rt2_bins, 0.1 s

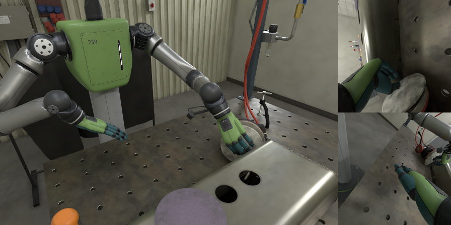R 346 -173 77, -2 -8 -100, 17 98 -9, 30, tips 56 104 74, 27 143 97, 4 153 102, -18 145 97, -40 123 85. L 692 213 84, 24 60 -76, -76 60 24, 13, tips 15 -33 125, 21 -61 125, 4 -60 125, -12 -61 122, -28 -63 109. Camera 1013 -330 544, -71 52 -47, 60 80 -2

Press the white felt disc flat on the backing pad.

0 128 128 128 128 128 128 177 128 128 128 128 128 128 128 128 128 128 128 128 128 128 128 127 129 127 128 128 128 220 128 128 128 128 128 128 128 128 128 128 128 128 128 128 128
